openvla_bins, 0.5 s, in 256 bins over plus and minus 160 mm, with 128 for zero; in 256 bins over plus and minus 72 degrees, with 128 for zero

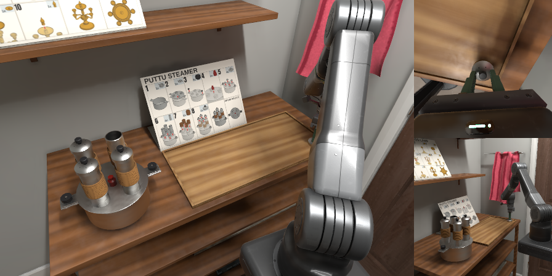R 451 -2 1047, 1 78 63, 68 -46 56, 32. Base. Camera 703, -1 -78 -63

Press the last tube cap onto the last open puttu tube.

128 128 128 128 128 128 15 128 128 128
